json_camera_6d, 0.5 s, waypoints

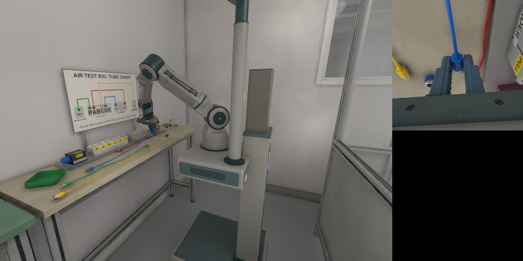R -300 12 1249, 11 83 55, -91 -13 39, 15. Base. Camera 376, -1 -97 -25
{"arm": {"position": [-0.300, 0.012, 1.249], "rotation": [-0.393, 0.546, -0.740, -0.912, -0.132, 0.387], "gripper": 0.015}, "base": [0.000, 0.000, 0.000]}

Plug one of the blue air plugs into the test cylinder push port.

{"arm": {"position": [-0.318, -0.047, 1.221], "rotation": [-0.629, 0.032, -0.777, -0.741, -0.328, 0.586], "gripper": 0.000}, "base": [0.000, 0.000, 0.000]}
